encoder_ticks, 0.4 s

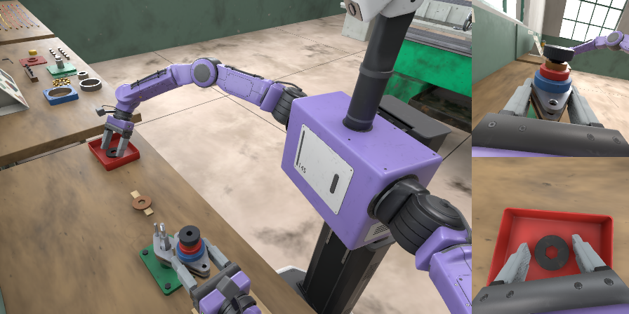R joints 113 47 1 46 38 -65 107, 611 -569 24, 46 33 -82, 57 -82 0, 72. L joints 106 70 58 119 38 -35 64, 489 93 197, 28 -96 0, -96 -28 0, 58. Torso joints 744. Base. Camera 566 435 718, -33 -71 -62, -92 39 4
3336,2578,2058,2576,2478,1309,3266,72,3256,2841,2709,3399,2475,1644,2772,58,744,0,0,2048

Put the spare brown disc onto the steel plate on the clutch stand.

3479,2560,2025,2665,2433,1223,3253,77,3255,2843,2712,3400,2478,1643,2770,48,744,0,0,2048
